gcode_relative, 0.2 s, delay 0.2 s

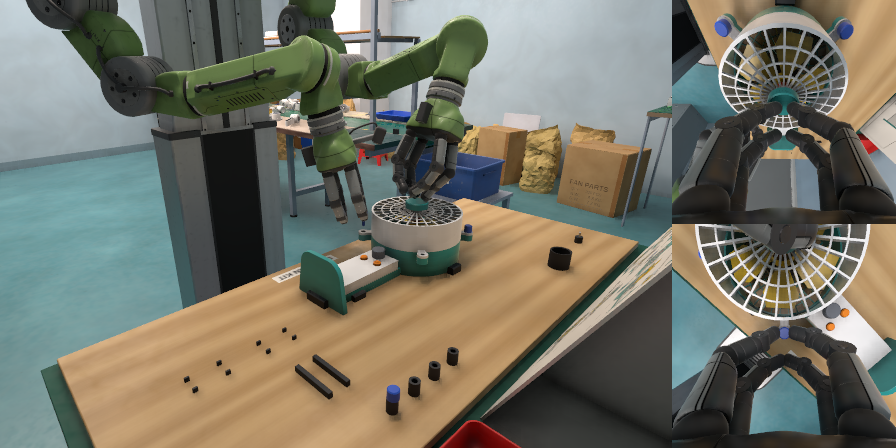R 349 8 94, 18 19 -97, 71 -70 0, 6, tips 18 -10 146, 18 12 146, -18 5 145, -18 -5 145. L 428 79 141, 1 -42 -91, 100 0 1, 4, tips 18 10 147, 18 -10 146, -18 -10 146, -18 10 147. Base. Camera 853 -475 351, -70 61 -37, 67 75 -2

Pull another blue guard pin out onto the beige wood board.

T1 G91 G1 X3.3 Y-2.6 Z15.8 A0.0 B0.0 C-1.2 S0.0
T1 M100 (thumb) 0.0 -4.2 3.8
T1 M100 (index) 0.0 4.1 5.3
T1 M100 (middle) 0.0 3.9 5.0
T1 M100 (ring) 0.0 -3.9 5.0
T2 G91 G1 X0.0 Y0.0 Z0.0 A0.0 B0.0 C0.0 S11.8
